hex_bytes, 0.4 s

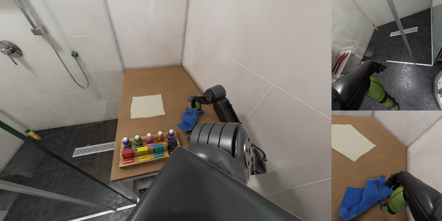R 182 483 487, 0 100 -1, -17 1 99, 47, tips 15 16 124, 21 78 125, 4 78 125, -12 78 121, -28 80 110. L -398 691 -194, 14 99 -10, 81 -17 -57, 96, tips 15 12 123, 21 -106 124, 4 -106 125, -13 -107 122, -28 -104 102. Base. Head -55 45. Camera 1415, 0 71 71, 100 0 0

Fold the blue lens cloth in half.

532A997AD8007F174F8468008008008008008008008008008008008008008008008058017FE800800800000800800800800800800800800800800800800800800800800800800800800
